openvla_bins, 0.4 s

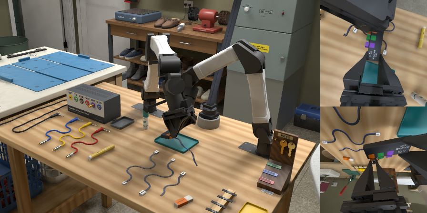R 49 101 1290, 29 95 8, 47 -22 86, 11. L 55 81 1362, -30 90 -30, -88 -15 44, 33. Camera 727, 2 -92 -40

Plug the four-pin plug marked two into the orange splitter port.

128 128 128 128 128 128 95 127 128 128 128 129 128 95
